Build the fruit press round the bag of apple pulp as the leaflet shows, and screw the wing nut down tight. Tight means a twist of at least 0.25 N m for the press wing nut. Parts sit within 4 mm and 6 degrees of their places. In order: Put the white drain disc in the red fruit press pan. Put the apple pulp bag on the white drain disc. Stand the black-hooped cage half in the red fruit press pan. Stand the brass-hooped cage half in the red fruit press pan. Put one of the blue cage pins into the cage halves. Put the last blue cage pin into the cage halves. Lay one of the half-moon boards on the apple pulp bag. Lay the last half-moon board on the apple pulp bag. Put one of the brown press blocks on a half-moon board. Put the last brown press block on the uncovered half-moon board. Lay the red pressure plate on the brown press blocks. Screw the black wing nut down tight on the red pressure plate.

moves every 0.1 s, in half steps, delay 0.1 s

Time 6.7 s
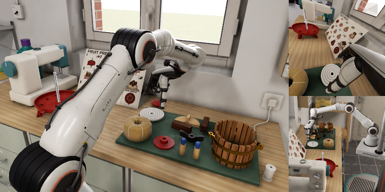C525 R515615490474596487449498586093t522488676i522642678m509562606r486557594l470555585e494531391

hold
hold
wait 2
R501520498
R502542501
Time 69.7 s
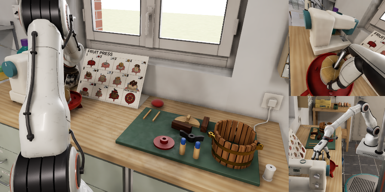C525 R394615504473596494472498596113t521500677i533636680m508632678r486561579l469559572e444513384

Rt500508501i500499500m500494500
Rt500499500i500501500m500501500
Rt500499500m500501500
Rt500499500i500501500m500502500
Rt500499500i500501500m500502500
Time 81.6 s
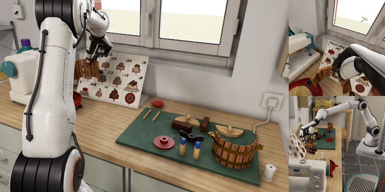C525 R426579530461591517524492597004t521552677i534576678m509578678r486561579l469559572e450512384

R397510487
R406514481502498501500
R424514478
R447510483
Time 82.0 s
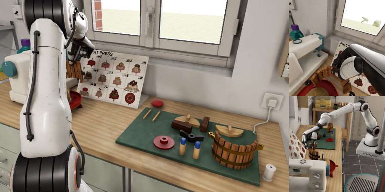C525 R404582528461590517523491597004t521552677i534576678m509578678r486561579l469559572e444513383

R473502490
R494498494
hold
hold
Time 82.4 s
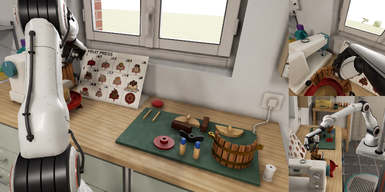C525 R398583527461590518523491597004t521552677i534576678m509578678r485561579l469559572e443512383

hold
hold
R504498498
R505498496
hold
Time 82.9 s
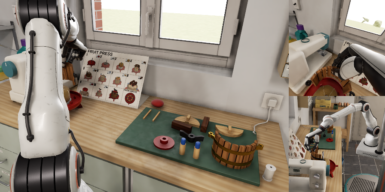C525 R399584527461590517523491597004t521552677i534576678m509578678r486561579l469559572e443512383

Rt508535486m499484492
hold
hold
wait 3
R502516489497506501500
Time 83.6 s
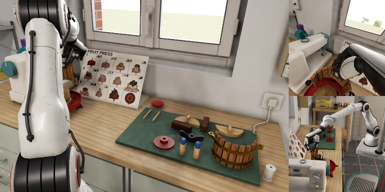C525 R399583527461590517523491597004t521552677i534576678m509578678r485561579l469559572e443512383

R503538481495510504500
R500550477494510506500
R501546479493510503500
R502540482494510501500
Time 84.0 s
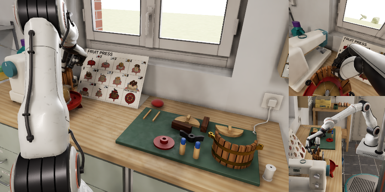C525 R399592523459590517530496595004t521552677i534576678m509578678r485561579l469559572e442512382

R501532484496506502500
R501524487
R501520491
R500518493
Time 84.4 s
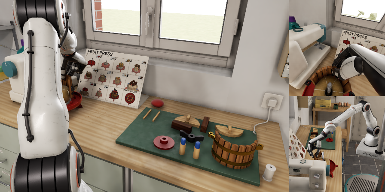C525 R399600521459590516533498594004t521552677i534576678m509578678r485561579l469559572e442512382

R500518496
R502516497500502500500
R502516497
hold
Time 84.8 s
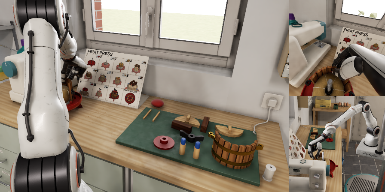C525 R399604520459590517534498594004t521552677i534576678m509578678r485561579l469559572e442513383

hold
hold
hold
hold
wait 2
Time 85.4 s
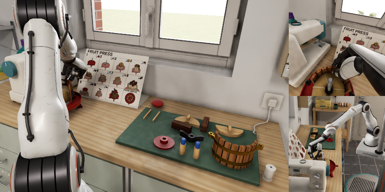C525 R399605520459590517534498594004t521552677i534576678m509578678r485561579l469559572e441513383

Rt503518494i498492497m499492496
Rt501500500i500499500m500499500
Rt500499500i500501500m500501500
R499494497t500499500i500502500m500502500
R499492497t500499500i500502500m500502500
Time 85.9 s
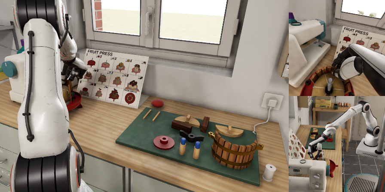C525 R399605520459590517534498594009t521549677i534579679m509580678r485561579l469559572e441513383

R501486498t500498500i500502500m500502500
R502464497t500493499i500509499m500508499r500498505l501498504
R507444493t500493499i500512500m500510500l500498504
R534448476499500497500i500509500r500497509l501497508
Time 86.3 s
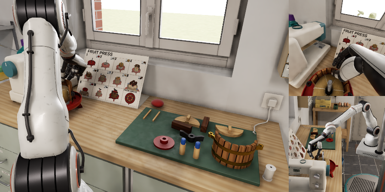C525 R399598520459590517534498594023t521543677i534587678m509587677r486559583l469557576e442511381

R564466458t500499500r500499506l500499505
R585486444498500496500r500500505l500500504
R589498440499500494500r500500503l501500502
R588504442499500494500r500500503l501500502
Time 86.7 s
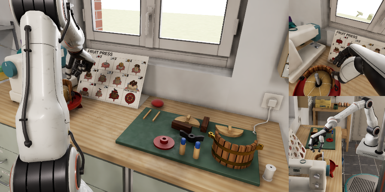C525 R416594509462591517534497594028t521542677i534591678m509591678r486558591l469556582e448505369

R588504442499500494500l501500502
R591504442497500493500r500499502l500500502
R591502442497502493500
R591502442497502493500
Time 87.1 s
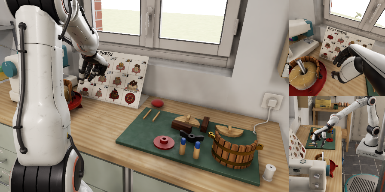C525 R436595497466592517535496594027t521542677i534591678m509591678r486557593l469556584e453500358

R588504442496500495500t500499500m500501500
R592506440496500495500
R591504442497500493500
R591502442497500493500
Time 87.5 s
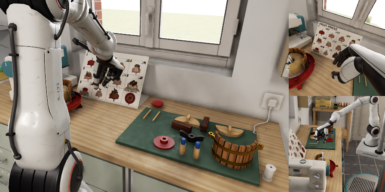C525 R456596484469594516535495593029t521541677i534591678m509591678r486557594l469556584e455498347

R591504442497500493500
R592504440497502493500
R591504442497502493500i500501500
R591504442497500493500
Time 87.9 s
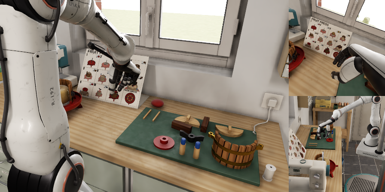C525 R475597472473595516536495593029t521541677i534591678m509592678r486557594l469556584e455497340

R592504440497500493500
R591506442497502493500
R591504442497502493500
R591504442497500493500
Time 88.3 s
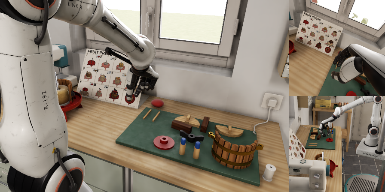C525 R495597459477596515537494593029t521541677i534592678m509592678r486557594l469556584e455497336

R591506442497500493500t501499500m500501500
R591506442496502495500
R591504442496502495500
R593504443497502493500
